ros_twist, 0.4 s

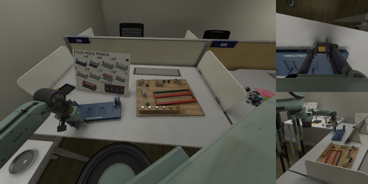R 573 154 25, 0 0 -100, 37 93 0, 23. Base. Head -28 48. Camera 226 -37 545, 59 -31 -74, -47 -88 0

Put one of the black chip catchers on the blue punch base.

twist: {linear: {x: 0.001, y: 0.002, z: 0.000}, angular: {x: 0.00, y: 0.01, z: 0.00}}
gripper: {position: 0.038}
cmd_vel: {linear: {x: 0.000, y: 0.000}, angular: {z: 0.000}}
head: {pan: 0.00, tilt: 0.00}
